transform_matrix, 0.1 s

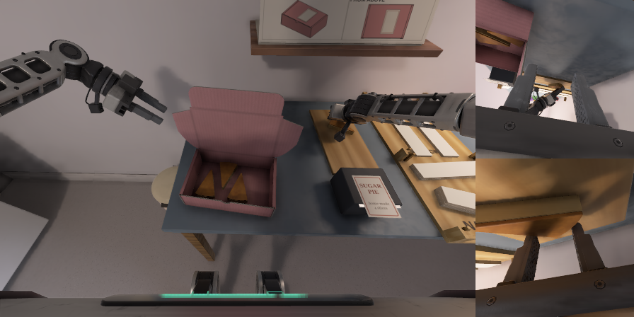R 652 -389 36, 67 -19 -72, 27 96 0, 39. L 524 224 159, 1 -70 -71, 100 2 0, 42. Base. Head 0 53. Camera 114 0 489, 60 0 -80, 0 -100 0
right matrix: -0.693 0.271 0.668 0.652 0.194 0.963 -0.189 -0.389 -0.694 -0.001 -0.720 0.036; gripper: 0.039
left matrix: -0.014 1.000 0.012 0.524 0.711 0.019 -0.703 0.224 -0.703 -0.001 -0.711 0.159; gripper: 0.042
base: 0.000 0.000 0.000
head: -0.002 0.926

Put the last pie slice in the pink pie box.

right matrix: -0.723 0.271 0.636 0.624 0.206 0.963 -0.176 -0.386 -0.660 0.004 -0.752 0.036
